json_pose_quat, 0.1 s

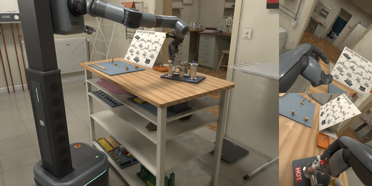R 525 -511 987, -2 0 -100, 65 76 -1, 10, tips 16 31 123, 25 59 125, 6 57 125, -14 43 57. L 588 358 1109, 19 -91 -38, -98 -21 0, 19, tips 17 -22 124, 26 -71 125, 6 -44 75, -13 -40 67. Base. Camera -809 -1313 1288, 73 60 -34, 63 -78 -1
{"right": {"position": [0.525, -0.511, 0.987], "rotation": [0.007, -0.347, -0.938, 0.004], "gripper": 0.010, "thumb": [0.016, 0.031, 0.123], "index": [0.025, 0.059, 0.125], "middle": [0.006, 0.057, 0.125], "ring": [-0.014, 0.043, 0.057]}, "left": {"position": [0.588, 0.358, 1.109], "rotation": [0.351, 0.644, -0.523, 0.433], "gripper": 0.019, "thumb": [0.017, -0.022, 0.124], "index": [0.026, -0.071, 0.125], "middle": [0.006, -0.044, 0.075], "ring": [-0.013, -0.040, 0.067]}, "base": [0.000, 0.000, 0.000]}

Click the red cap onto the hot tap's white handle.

{"right": {"position": [0.526, -0.511, 0.988], "rotation": [0.006, -0.347, -0.938, 0.004], "gripper": 0.014, "thumb": [0.016, 0.029, 0.124], "index": [0.025, 0.061, 0.125], "middle": [0.006, 0.059, 0.125], "ring": [-0.013, 0.043, 0.057]}, "left": {"position": [0.587, 0.358, 1.109], "thumb": [0.017, -0.021, 0.123], "index": [0.026, -0.072, 0.125], "ring": [-0.013, -0.040, 0.066]}}
